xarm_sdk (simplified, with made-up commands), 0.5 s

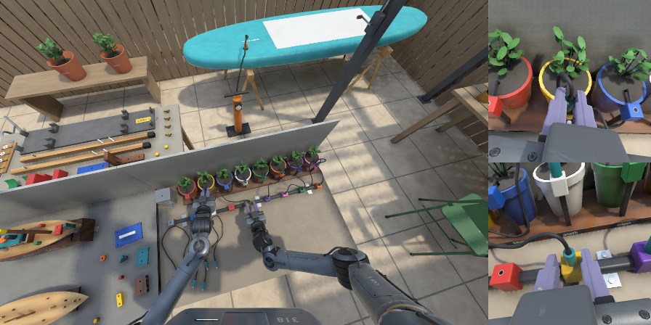R 372 -34 59, 85 23 -48, 25 -97 -1, 30. L 425 193 139, 83 12 -54, 13 -99 -1, 13. Base. Head 0 66. Camera 220 0 954, 41 0 -91, 0 -100 0
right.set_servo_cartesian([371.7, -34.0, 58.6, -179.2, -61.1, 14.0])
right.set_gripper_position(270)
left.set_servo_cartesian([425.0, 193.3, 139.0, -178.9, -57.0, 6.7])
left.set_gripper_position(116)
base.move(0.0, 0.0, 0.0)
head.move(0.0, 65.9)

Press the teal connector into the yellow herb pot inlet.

right.set_servo_cartesian([371.5, -34.0, 58.2, -179.2, -61.1, 14.0])
left.set_servo_cartesian([415.1, 192.4, 124.1, -179.5, -57.7, 7.2])
left.set_gripper_position(0)
